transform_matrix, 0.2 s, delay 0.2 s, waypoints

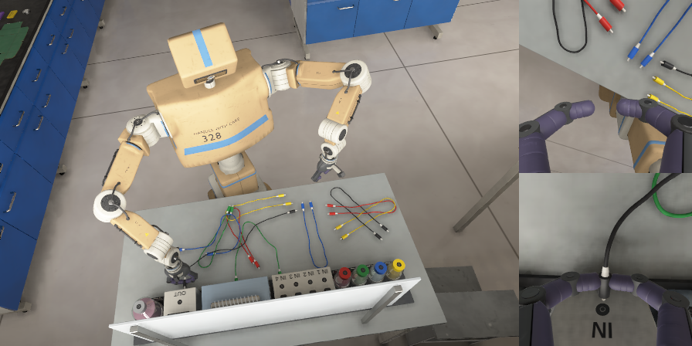R 435 -389 38, 13 -5 -99, 33 95 0, 6, tips 0 -12 129, 0 10 129. L 337 293 172, -13 -3 -99, 24 -97 0, 21, tips 0 19 130, 0 -19 131. Base. Camera 929 -175 1312, -53 18 -83, 44 89 -9
right matrix: -0.936 0.326 0.131 0.435 0.323 0.945 -0.045 -0.389 -0.139 0.000 -0.990 0.038; gripper: 0.006; thumb: 0.000 -0.012 0.129; index: 0.000 0.010 0.129
left matrix: 0.962 0.239 -0.131 0.337 0.237 -0.971 -0.033 0.293 -0.135 0.001 -0.991 0.172; gripper: 0.021; thumb: 0.000 0.019 0.130; index: 0.000 -0.019 0.131
base: 0.000 0.000 0.000

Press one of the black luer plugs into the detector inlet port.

right matrix: -0.937 0.326 0.129 0.435 0.324 0.945 -0.038 -0.388 -0.134 0.006 -0.991 0.040; gripper: 0.000; thumb: 0.000 0.005 0.118; index: 0.000 -0.018 0.106
left matrix: 0.962 0.239 -0.131 0.337 0.237 -0.971 -0.033 0.294 -0.135 0.001 -0.991 0.171; gripper: 0.022; thumb: 0.000 0.020 0.130
base: 0.000 0.000 -0.001
